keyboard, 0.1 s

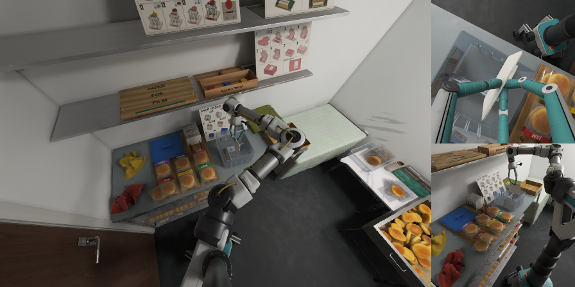R 143 830 571, 8 95 -30, -96 0 -29, 0, tips 0 -8 199, 4 3 199, -5 3 199. Base. Head -68 56. Camera 1098, 0 84 55, 100 0 0

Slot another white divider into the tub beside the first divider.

> f10 i1 q1 z2
